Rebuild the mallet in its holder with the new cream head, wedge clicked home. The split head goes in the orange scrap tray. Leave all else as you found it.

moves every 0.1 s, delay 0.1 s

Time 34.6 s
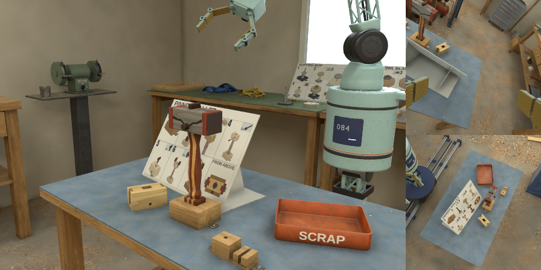C514 R513491628437566460426461554176e636340662

hold
B500497500
B500488500
B500475500
B500462501
B500452501
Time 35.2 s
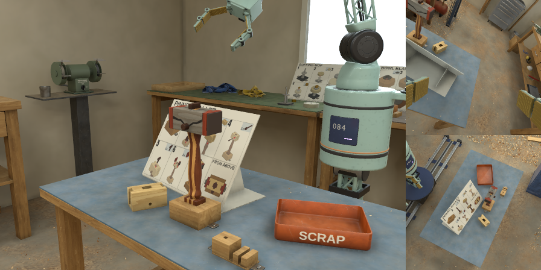C514 R509491632436566461426461554176e633340665

B500444501
B501439501
B501437501
B500437501
B499440501
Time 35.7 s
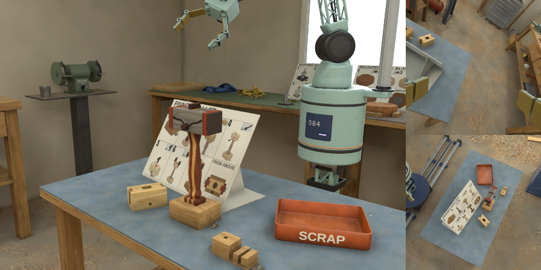C514 R487492651437566460425461554176e612340684

B500446501
B500454501
B500464501
B500476500
B500488500
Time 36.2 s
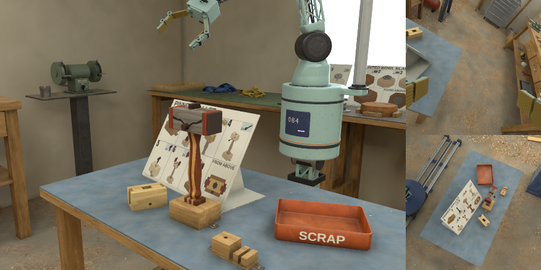C514 R469491668437566459425462554176e593340702

hold
hold
hold
hold
hold
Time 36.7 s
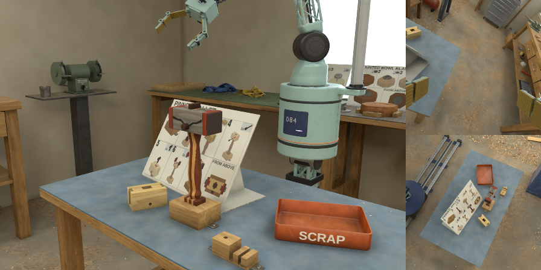C514 R468491669437566460425461554176e591340704

hold
R502501491502495501497
R504503479505489501471
R506505463508482502500
R509506451511475503460
R510506446513471505461
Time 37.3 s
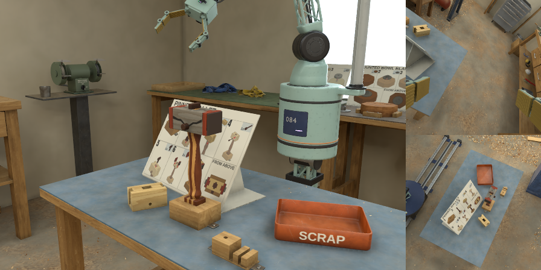C514 R469492661442568456419457540167e589340702

R510507447513469506462
R510506450513468507500
R509505454513468507480
R508504458513468508500
R507505462513469509489
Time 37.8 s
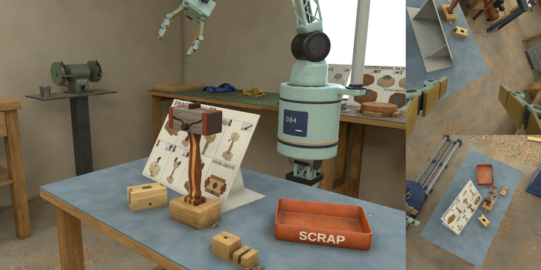C514 R474496635460575448419444482106e583342695

R506505464513469509500
R507503466513469510491
R506503468513470510500
R506504469513470511493
R505503471514471512500
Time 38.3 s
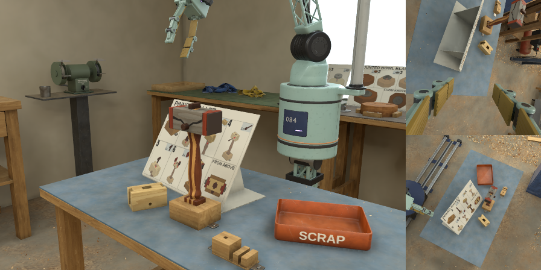C514 R478498616475583451453445431087e578345687

R505503473514471512493
R505502473514471512500
R504503474513471512494
R505503474513471512500
R505503475514471512493
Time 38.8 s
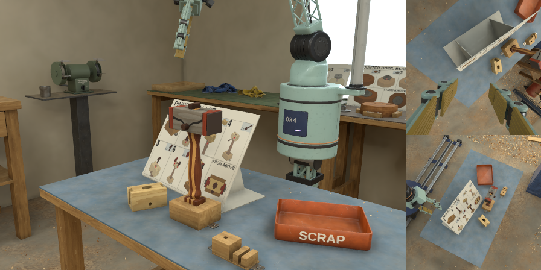C514 R480500602480590462508463408067e576347677

R505503475514472513500
R504502475514472513494
R504502476514472513500
R504503476514472513494
R505504476514472513500
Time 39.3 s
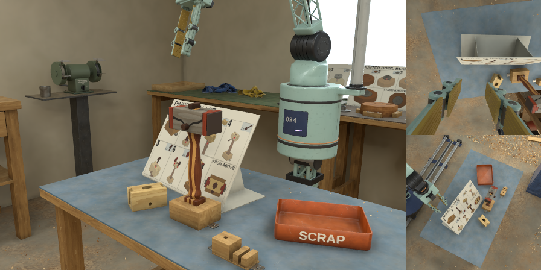C514 R482501589476594475560494420054e576349667

R504503476514471514495
R504503475514471514500
R505502476514472514494
R505502476515472513500
R504503476515472513493
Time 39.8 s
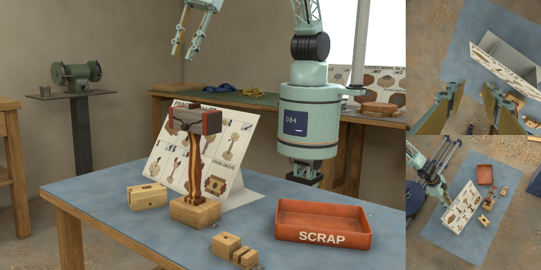C514 R484502577465592484589528463037e579351656

R503503475514472514500
R504503475514472514496
R505503474514472514500
R505503474514472514500
R505503473514472514500
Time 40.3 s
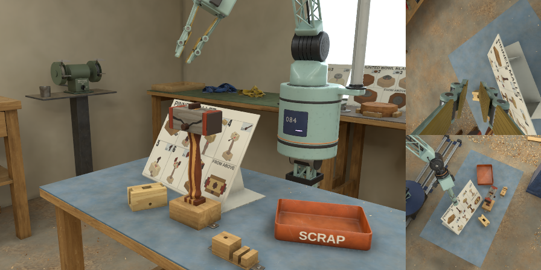C514 R486504564451586487584551520026e582354646

R504503473514472514500
R504504471514472514500
R505503470514471514500
R506503468514471514500
R506504467513471514500
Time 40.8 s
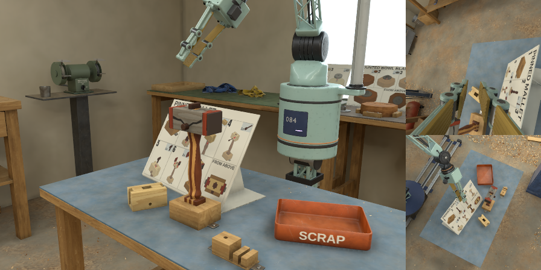C514 R489506550439577481547554570026e584357637

R505505466513471514500
R506505464512471515500
R507505460512471515500
R507506457511471515500
R507507451511470515500
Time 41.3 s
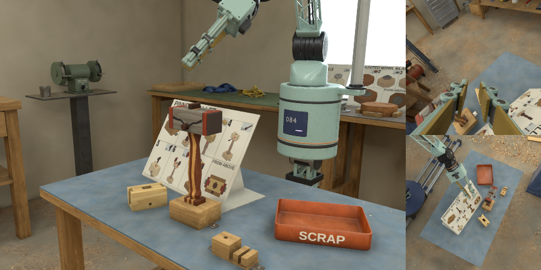C514 R492509531435568467492538592026e584362627

R509508448510470515500
R509509444509472514500
R508510445507474513500
R507511452505478511500
R505511462503483509500
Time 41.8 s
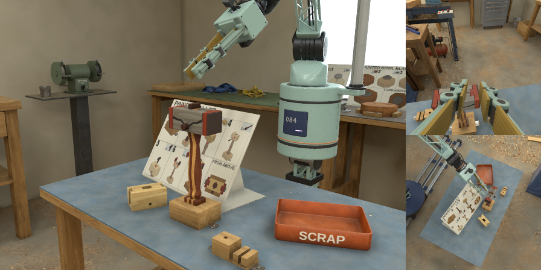C514 R496513504440561448442511581026e581371615

R503508475501488506500
R500506486501492504500
R499503496500495502500
hold
hold
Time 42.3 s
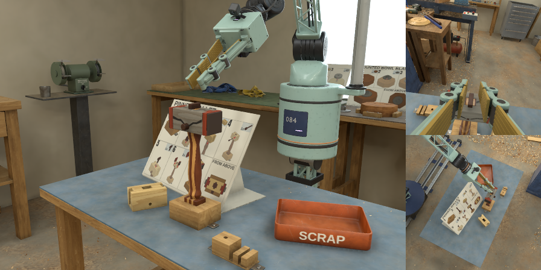C514 R498518492444558441427499568026e578377608

hold
R498508498
R497516497
R496522496
R497520497
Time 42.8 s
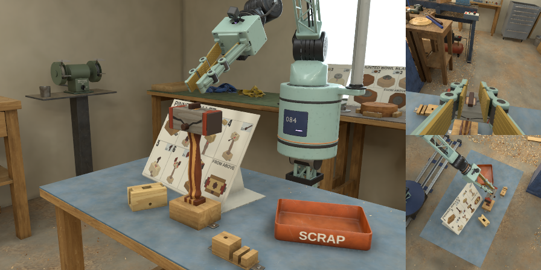C514 R497521492445558440426500568026e577378607

R498516498
R499511498
R499506499500501500500
R499504500
hold
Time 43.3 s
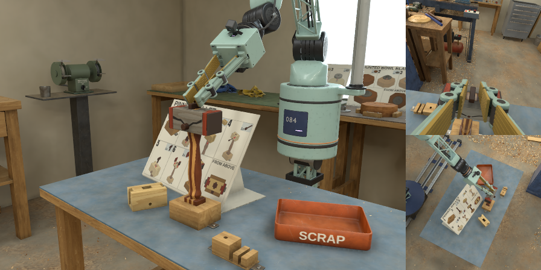C514 R496528491444557440427500568026e574383602

hold
R501499500500500500474
hold
R500500500
hold
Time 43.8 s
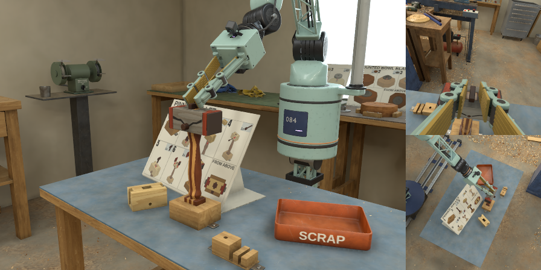C514 R496529491444557440427500568025e574384602

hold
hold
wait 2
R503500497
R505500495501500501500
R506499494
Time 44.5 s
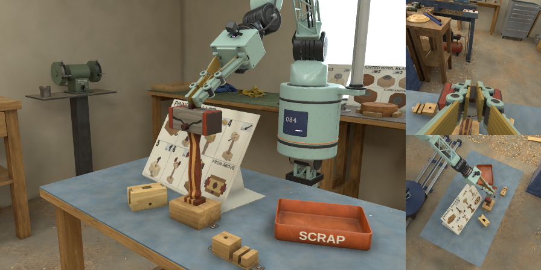C514 R496529491444557440427500568011e575384602

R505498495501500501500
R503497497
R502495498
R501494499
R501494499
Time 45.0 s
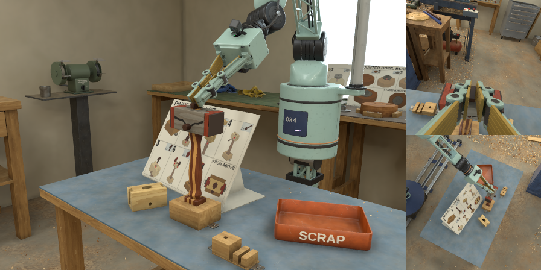C514 R498528489443558442427497568012e576384601

R498494501
R497495503498499499500
R497497503
hold
hold
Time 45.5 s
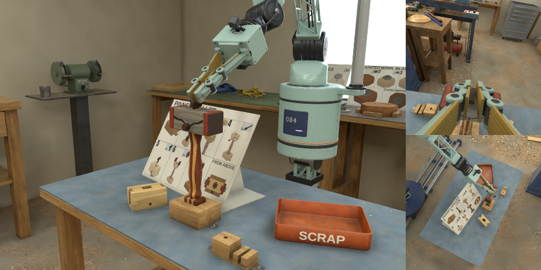C514 R497526490444557440426499568011e576382603

hold
hold
R499492501
R497483503499500499500
R499475501
R502473495
